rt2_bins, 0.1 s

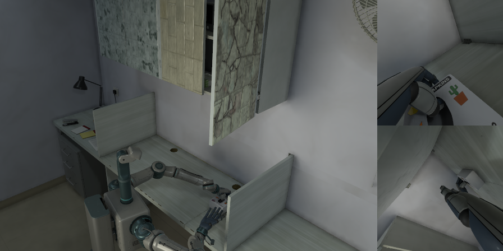R 510 -168 220, 44 18 88, 77 43 -47, 26, tips 55 104 74, 27 140 92, 4 151 96, -17 142 92, -40 121 80. L 754 31 18, 15 -20 -97, -99 -9 -14, 6, tips 16 -39 120, 21 -70 122, 4 -51 125, -12 -57 119, -28 -59 108. Camera -386 -1365 1517, 45 76 -46, 86 -51 1

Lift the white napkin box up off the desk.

0 128 128 128 128 128 128 183 128 128 128 128 128 128 128 128 128 128 128 128 128 128 128 128 128 128 128 128 128 255 128 128 128 128 128 128 128 128 128 128 128 128 128 129 128
